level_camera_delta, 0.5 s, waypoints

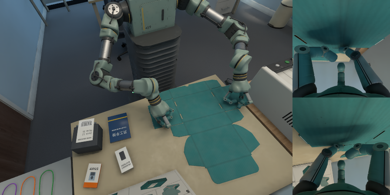R 60 691 313, 37 82 -44, 90 -44 -5, 9, tips 0 0 147, 17 9 108, -16 10 108. L 448 689 413, 13 82 -56, 73 30 62, 9, tips 0 0 147, 16 -10 108, -16 -10 108. Base. Camera 704, -6 81 58, 100 7 0

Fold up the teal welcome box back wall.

R453502547501499500502t500497502i500500500m500500500 L442504586498494516502t500504502i499501500m501500501 B500500500
